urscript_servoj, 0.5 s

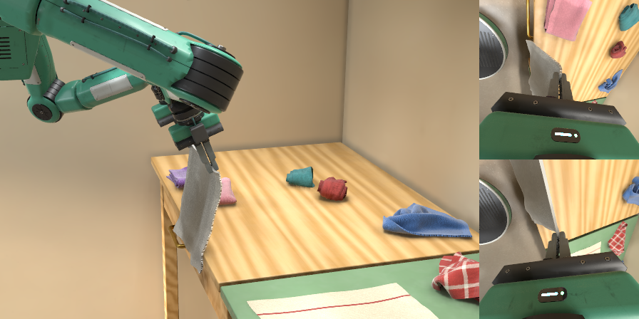R joints 65 24 -101 110 40 -82 5, 500 -38 352, 36 -2 -93, 93 0 36, 3. L joints 10 26 -33 119 15 -94 130, 495 179 352, 37 -1 -93, 93 0 37, 3. Torso joints 884. Base. Camera 152 -1532 846, 25 92 -30, 96 -27 0
servoj([1.1381, 0.4209, -1.7567, 1.9166, 0.6896, -1.4225, 0.0795]) # right
rq_move(248) # right
servoj([0.1825, 0.4532, -0.5774, 2.0815, 0.2639, -1.6471, 2.2722]) # left
rq_move(248) # left
set_torso([0.884])
set_base([0.000, 0.000, 0.0000])

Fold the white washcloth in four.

servoj([1.1378, 0.3880, -1.7213, 1.6938, 0.7945, -1.2998, -0.0894]) # right
rq_move(245) # right
servoj([0.2977, 0.3853, -0.5668, 1.8515, 0.3149, -1.6092, 2.1922]) # left
rq_move(246) # left
set_base([0.000, 0.000, -0.0004])
